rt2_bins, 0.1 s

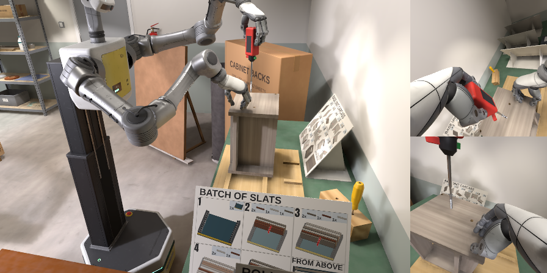R 684 -70 1086, 1 37 -93, 100 -3 0, 23, tips 15 31 134, 24 70 136, 7 71 135, -11 72 131. L 728 28 1314, 2 1 -100, -82 57 -1, 35, tips 14 -25 134, 25 -75 135, 7 -77 135, -12 -64 130. Base. Camera 807 -1200 1509, -20 87 -45, 98 21 -3

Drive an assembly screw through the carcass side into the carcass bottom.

0 128 128 128 128 128 128 197 128 128 128 128 128 128 128 128 128 128 128 128 132 113 126 128 128 128 206 128 128 128 128 128 128 128 128 128 128 128 128 128 128 128
